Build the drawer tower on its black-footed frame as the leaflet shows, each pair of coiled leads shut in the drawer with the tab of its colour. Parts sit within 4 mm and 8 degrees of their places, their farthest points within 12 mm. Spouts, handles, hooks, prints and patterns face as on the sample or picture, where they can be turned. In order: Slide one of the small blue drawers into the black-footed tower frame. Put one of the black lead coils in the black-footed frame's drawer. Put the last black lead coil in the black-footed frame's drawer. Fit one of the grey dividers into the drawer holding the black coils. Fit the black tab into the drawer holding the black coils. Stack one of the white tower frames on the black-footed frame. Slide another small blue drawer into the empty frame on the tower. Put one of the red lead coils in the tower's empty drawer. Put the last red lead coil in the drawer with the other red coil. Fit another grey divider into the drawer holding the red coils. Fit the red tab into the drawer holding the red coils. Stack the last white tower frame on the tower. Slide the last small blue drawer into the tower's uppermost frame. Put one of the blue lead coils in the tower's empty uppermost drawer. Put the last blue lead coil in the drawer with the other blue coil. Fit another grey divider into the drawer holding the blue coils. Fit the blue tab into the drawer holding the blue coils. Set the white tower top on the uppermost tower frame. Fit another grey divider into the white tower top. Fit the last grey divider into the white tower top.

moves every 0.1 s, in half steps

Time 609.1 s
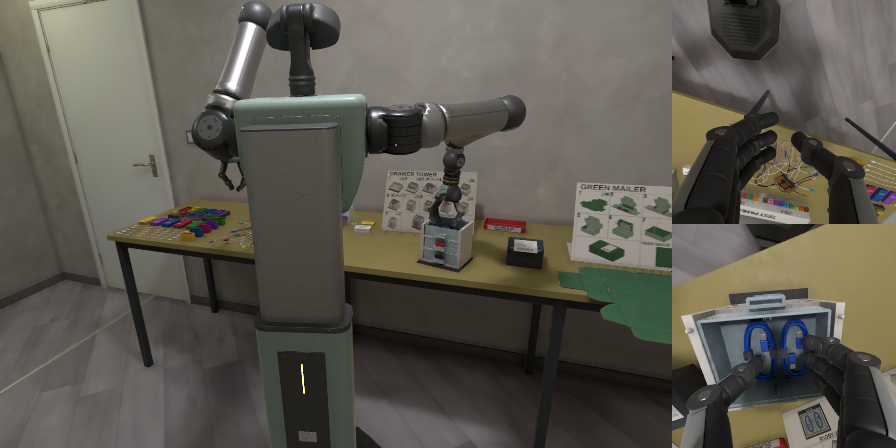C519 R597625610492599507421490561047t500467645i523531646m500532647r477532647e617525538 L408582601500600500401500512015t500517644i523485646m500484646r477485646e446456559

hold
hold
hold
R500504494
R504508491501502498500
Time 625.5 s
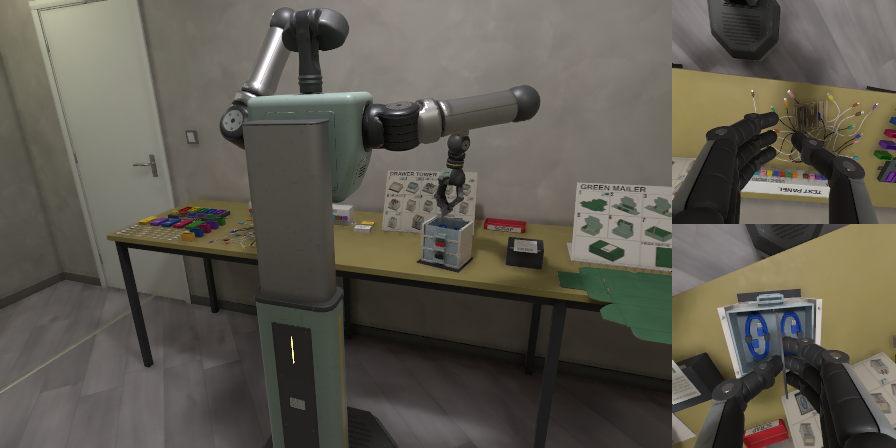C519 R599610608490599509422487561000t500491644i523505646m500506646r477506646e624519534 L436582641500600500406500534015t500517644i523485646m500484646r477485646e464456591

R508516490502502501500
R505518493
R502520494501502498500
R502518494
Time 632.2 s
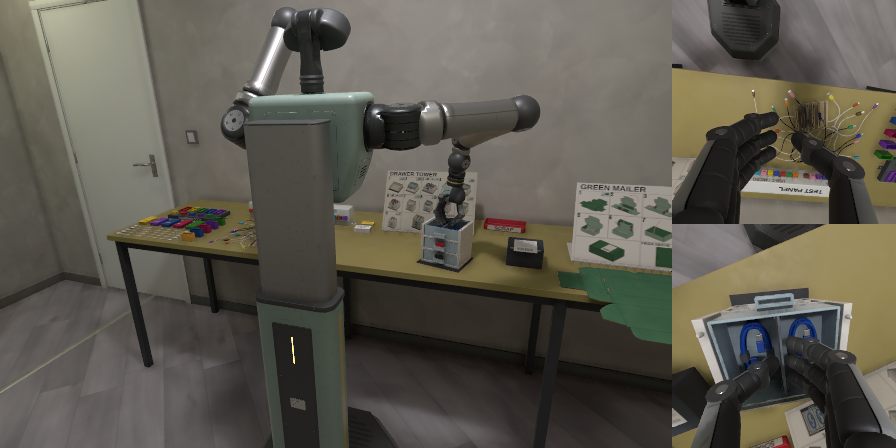C519 R599624607490599510423486562011t500484644i523512647m500513646r477513646e625525535 L436582640500600500406500534015t500517644i523485646m500484646r477485646e464456591

R490458492496498494500r500504500
R485458485491500490500t500499500
R478464480489500485500
R480474481488500487500
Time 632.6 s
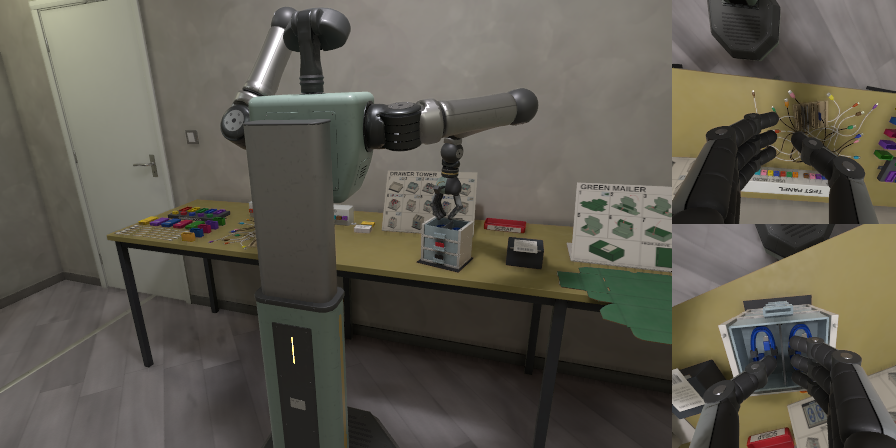C519 R596617604498600504421496562016t500482645i523515647m500516646r477515646e624520537 L436582640500600500406500534015t500517644i523485646m500484646r477485646e464456591

R486480486493500491500
R492490492496500494500
hold
R499498497
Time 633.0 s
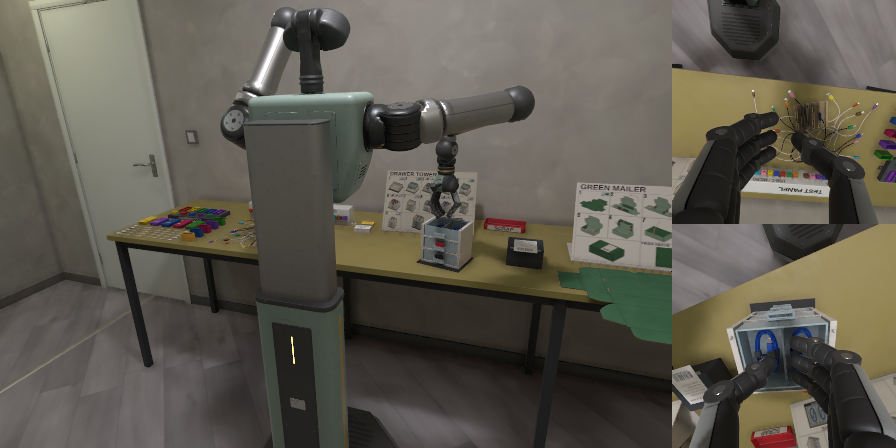C519 R595615603502600501421501562016t500482645i523515647m500516646r477515646e623519540 L436582640500600500406500535015t500517644i523485646m500484646r477485646e464456591

R499498497
hold
hold
R505508509
R516518519
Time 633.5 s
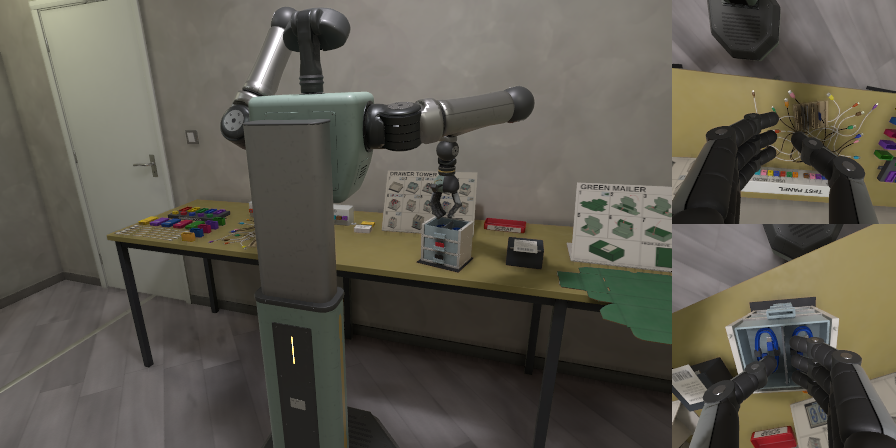C519 R596616604502600501421501562016t500482645i523515647m500516646r477515646e623519540 L436582640500600500406500534015t500517644i523485646m500484646r477485646e464456591

R522524526
R523526529500498500500
R520528525
R514528519500500500500
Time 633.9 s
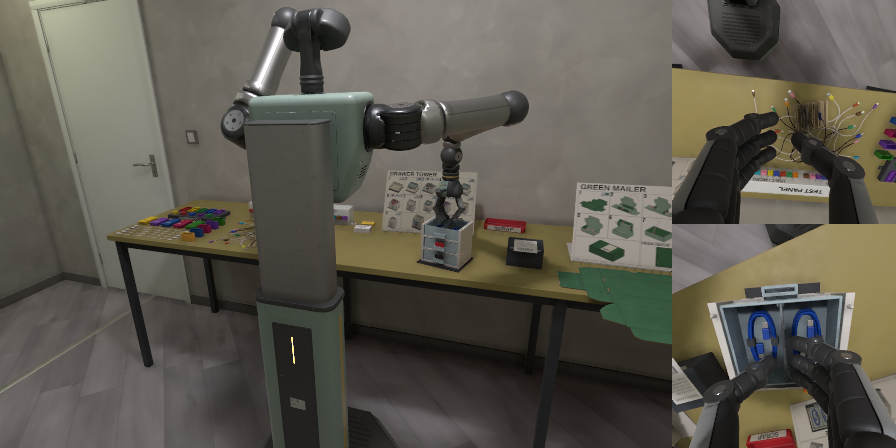C519 R601623610501600501421501561016t500482645i523515647m500516646r477515646e621522545 L436582640500600500406500535015t500517644i523485646m500484646r477485646e464456591

R507522509
R503514503
R502504505
R502500505
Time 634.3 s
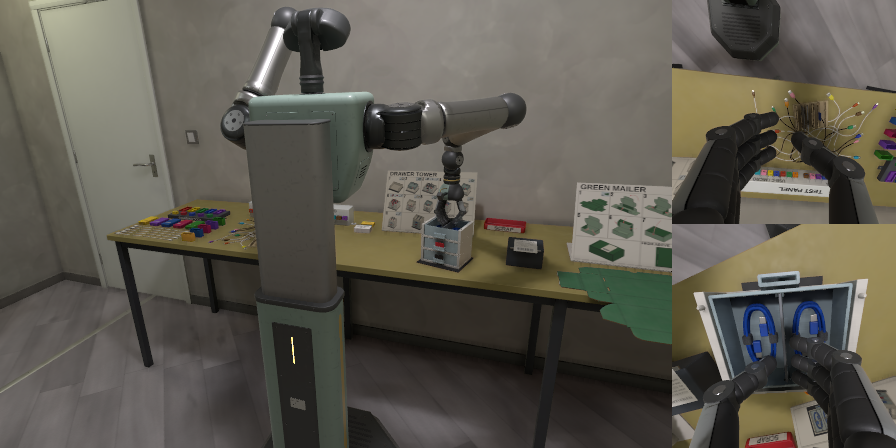C519 R603625612501600501421500561016t500482645i523515647m500516646r477515646e621524547 L436582640500600500406500534015t500517644i523485646m500484646r477485646e464456591

hold
R498496499
R494490493
R489480489
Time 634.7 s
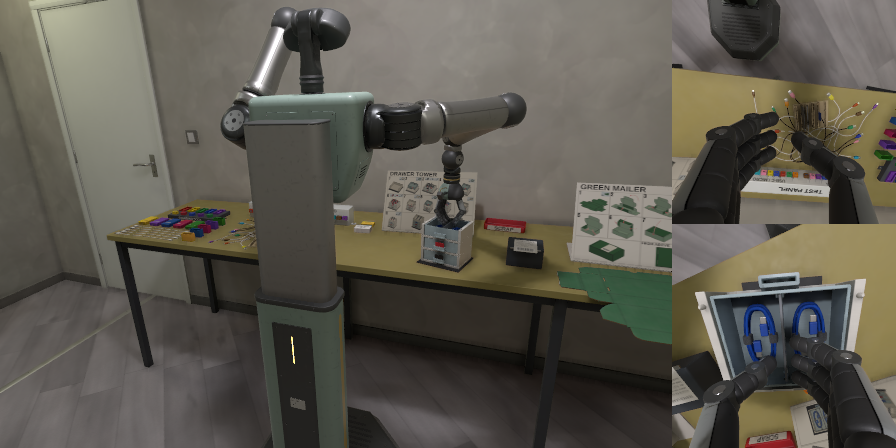C519 R602624611501600501421501561016t500482645i523515647m500516646r477515646e621523547 L436582640500600500406500535015t500517644i523485646m500484646r477485646e464456591

R483470482e501480492
R479464476e503480488
R474464470
R472470467
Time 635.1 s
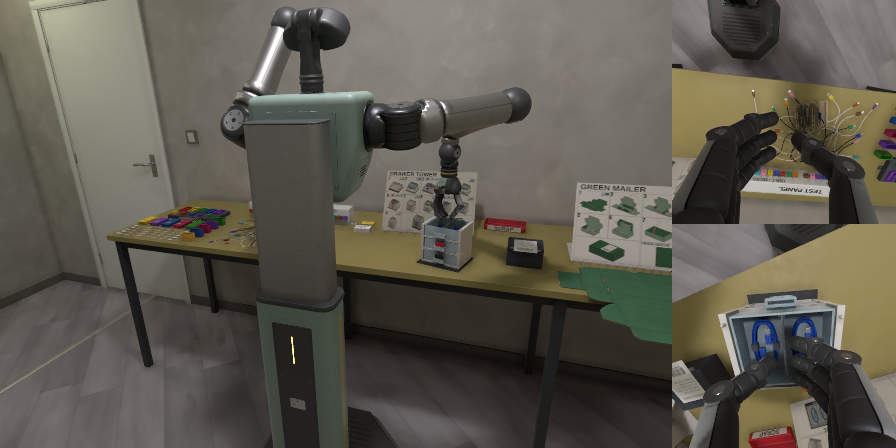C519 R598618606501600501421500561016t500482645i523515647m500516646r477515646e622520543 L436582640500600500406500534015t500517644i523485646m500484646r477485646e464455591

R476478473
R482482480
R489490489
hold
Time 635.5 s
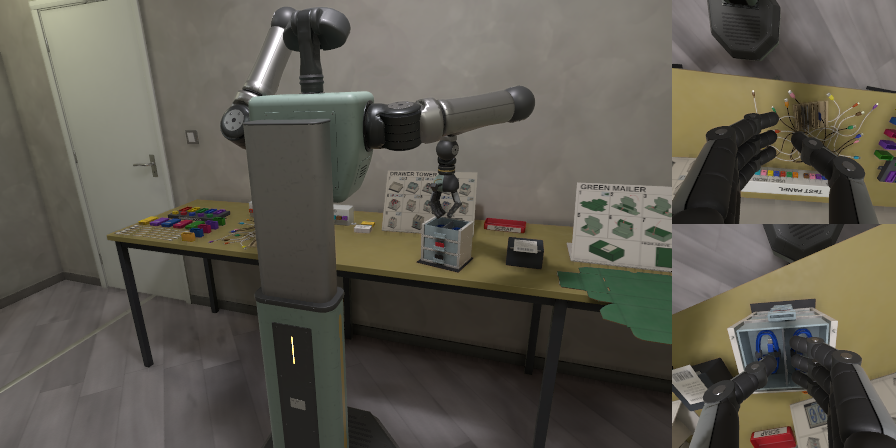C519 R595615603501600501421500561016t500482645i523515647m500516646r477515646e623519540 L436582640500600500406500534015t500517644i523485646m500484646r477485646e464456591

hold
hold
hold
Rt500497501i500505501m500503501r500505502
Rt500484506i500518504m500517505r500518504
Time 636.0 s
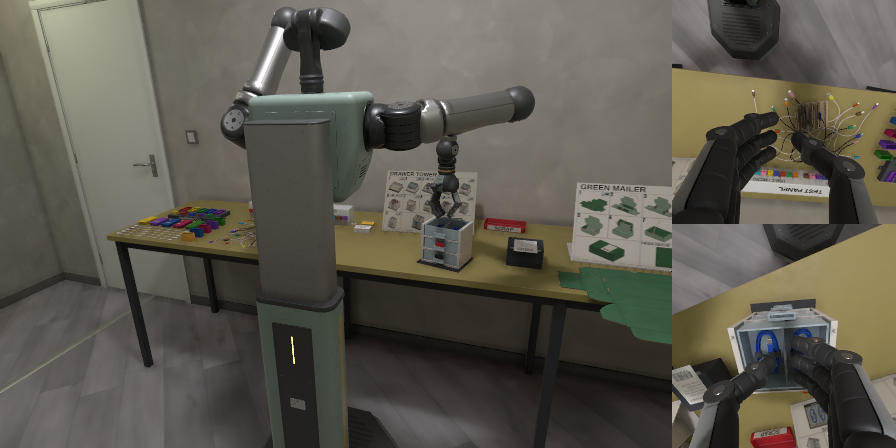C519 R595615603501600501421501561019t500481645i523518647m500517647r477518648e623519540 L436582640500600500406500534015t500517644i523485646m500484646r477485646e464456591

Rt500466506i500558499m500537505r500558499
Rt500451501i500568491m500547500r500568490
Rt500456496i500558484m500542496r500558484
Rt500469494m500526495r500532485
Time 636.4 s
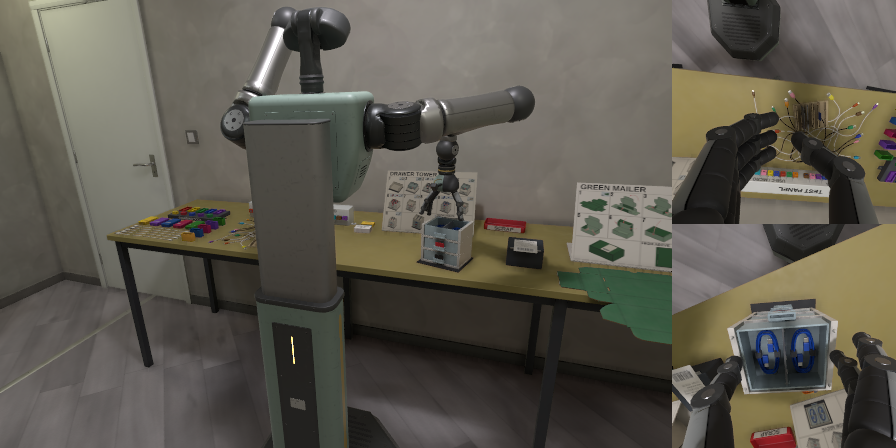C519 R595615603501600501421501561114t500435649i523587640m500567649r477587640e623519540 L436582640500600500406500534015t500517644i523485646m500484646r477485646e464456591

Ri500514492r500515491
Ri500512491r500510493
Rr500507494
Rr500506495 B500502502
